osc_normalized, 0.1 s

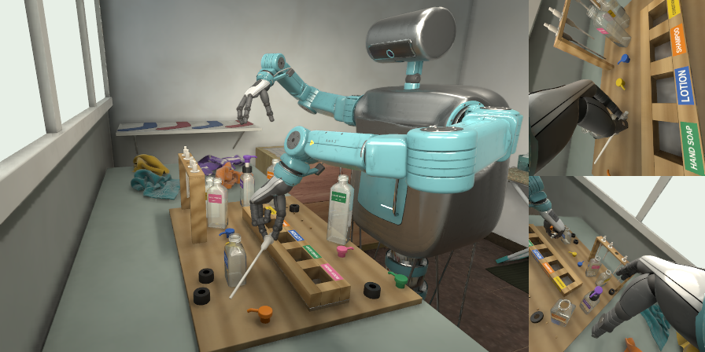R 390 -346 313, -6 20 -98, 95 31 1, 96, tips 15 -12 123, 24 105 124, 6 106 125. L 501 86 101, 3 30 -95, -69 69 20, 1, tips 15 -35 124, 16 -57 126, 6 -44 67. Base. Camera 749 745 447, -32 -90 -28, -94 33 2

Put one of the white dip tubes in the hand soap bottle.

[0.000, 0.000, 0.000, 0.000, 0.000, 0.000, -1.00, 0.000, 0.000, 0.000, 0.000, 0.000, 0.000, 0.000, 0.000, 0.000, -0.057, -0.016, 0.112, -0.089, 0.067, -0.019, 1.00, 0.000, 0.000, 0.000, 0.000, 0.000, 0.000, 0.000, -0.001, -0.013, 0.000, 0.000, 0.000]
